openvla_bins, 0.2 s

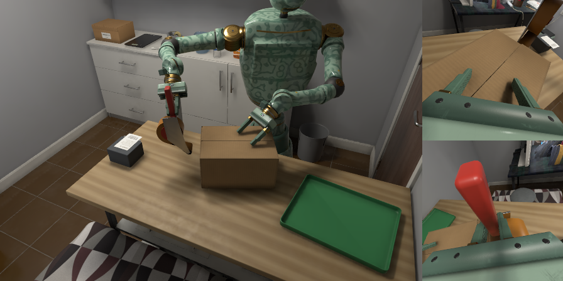R -149 -110 1178, 4 92 -38, -99 9 10, 22. L 146 -17 1257, -70 71 4, -48 -51 71, 88. Base. Camera 919, -2 -80 -60

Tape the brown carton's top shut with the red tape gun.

147 131 130 128 128 128 0 128 128 128 128 128 128 205 128 128 128
